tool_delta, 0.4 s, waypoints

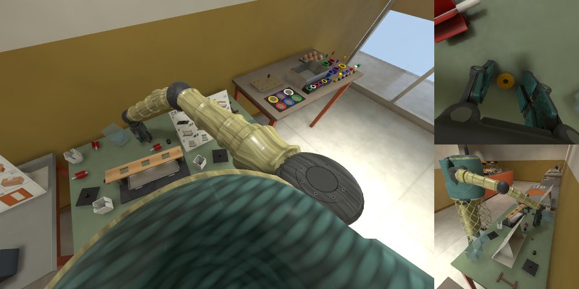R -524 874 610, 0 100 -1, -100 0 6, 52. Base. Head -34 57. Camera 1637, 0 84 54, 100 0 0

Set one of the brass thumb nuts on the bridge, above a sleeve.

R501501505500500500500 E501500
